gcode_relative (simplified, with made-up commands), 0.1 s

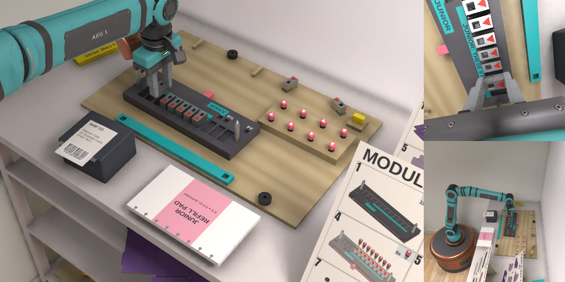R 781 -21 899, 0 0 -100, -99 10 0, 34. Camera -61 -721 1820, 59 39 -71, 55 -84 -1

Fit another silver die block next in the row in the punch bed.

G91 G1 X0.4 Y-0.1 Z-4.9 A0.2 B0.0 C0.3 S26.4
